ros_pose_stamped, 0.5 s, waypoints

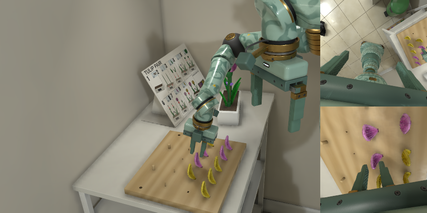R 438 -359 93, 13 -13 -98, -70 69 -18, 25. L 446 64 471, 0 0 -100, 0 -100 0, 110. Base. Camera 826 552 817, -25 -85 -47, -94 33 -10
right_pose: {position: {x: 0.4376, y: -0.3594, z: 0.0928}, orientation: {x: -0.386, y: 0.918, z: -0.086, w: 0.034}}
right_gripper: {position: 0.0254}
left_pose: {position: {x: 0.4456, y: 0.0639, z: 0.4708}, orientation: {x: 1.000, y: 0.001, z: -0.001, w: 0.000}}
left_gripper: {position: 0.1100}
base: {forward: 0.0000, left: 0.0000, turn_left: 0.000}

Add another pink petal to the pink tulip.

right_pose: {position: {x: 0.4392, y: -0.3627, z: 0.0690}, orientation: {x: -0.388, y: 0.917, z: -0.086, w: 0.039}}
left_pose: {position: {x: 0.4456, y: 0.0640, z: 0.4709}, orientation: {x: 1.000, y: 0.000, z: 0.000, w: 0.000}}
base: {forward: 0.0001, left: 0.0000, turn_left: 0.000}
